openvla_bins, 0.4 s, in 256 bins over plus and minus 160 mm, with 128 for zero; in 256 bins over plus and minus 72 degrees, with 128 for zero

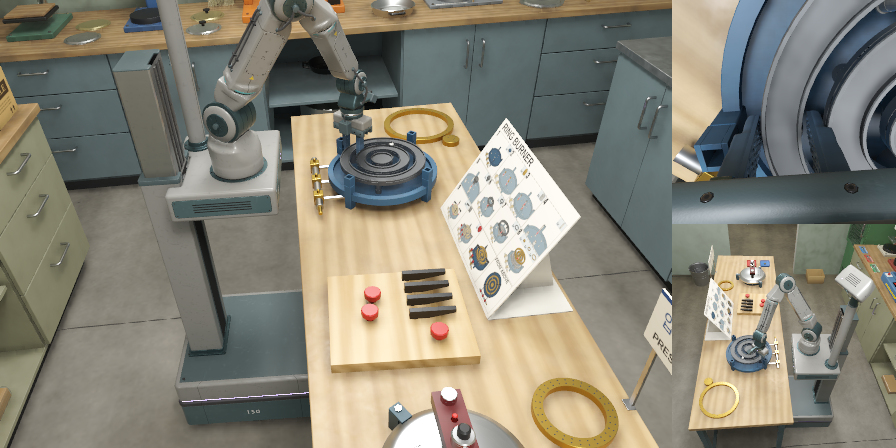R 53 -219 1690, 5 80 60, 77 36 -53, 36. Base. Camera 922, -5 -80 -60

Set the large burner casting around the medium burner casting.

127 98 105 128 128 128 83 128 128 128
